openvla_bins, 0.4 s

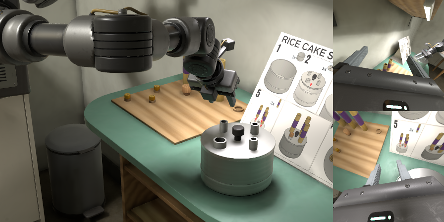R 138 -29 1387, 29 45 85, 90 18 -41, 45. L -67 -420 1710, 92 22 -31, -38 44 -81, 110. Camera 734, -1 -90 -44

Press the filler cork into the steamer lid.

112 106 200 128 149 139 104 128 128 128 128 128 128 255
